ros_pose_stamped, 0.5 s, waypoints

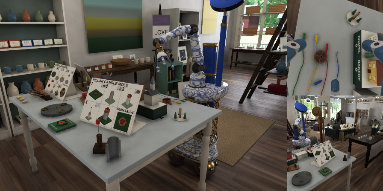R 429 -93 272, 27 57 -77, 91 -42 1, 106, tips 0 -63 147, 52 30 147, -52 30 147. Base. Camera 1778 852 586, -71 -63 -31, -66 75 -1
pose: {position: {x: 0.4295, y: -0.0931, z: 0.2721}, orientation: {x: -0.792, y: -0.508, z: -0.287, w: 0.178}}
gripper: {position: 0.1063}
thumb: {thumb_x: 0.0000, thumb_y: -0.0634, thumb_z: 0.1470}
index: {index_x: 0.0519, index_y: 0.0300, index_z: 0.1470}
middle: {middle_x: -0.0519, middle_y: 0.0300, middle_z: 0.1470}
base: {forward: 0.0000, left: 0.0000, turn_left: 0.000}

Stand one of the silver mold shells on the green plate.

pose: {position: {x: 0.4349, y: -0.1653, z: 0.2445}, orientation: {x: -0.661, y: -0.707, z: -0.247, w: 0.045}}
gripper: {position: 0.0720}
thumb: {thumb_x: 0.0000, thumb_y: -0.0495, thumb_z: 0.1470}
index: {index_x: 0.0341, index_y: 0.0193, index_z: 0.1470}
middle: {middle_x: -0.0341, middle_y: 0.0194, middle_z: 0.1470}
base: {forward: 0.0000, left: -0.0002, turn_left: 0.000}
